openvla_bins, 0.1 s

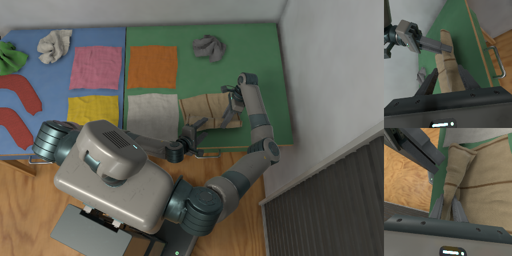R 148 -22 1592, -34 68 64, -1 -69 73, 25. L 59 -4 1542, 49 -40 77, 0 89 45, 64. Base. Camera 2357, 1 -34 -94

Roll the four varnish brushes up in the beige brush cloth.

127 128 128 124 128 128 41 129 129 130 138 128 128 128 128 128 128
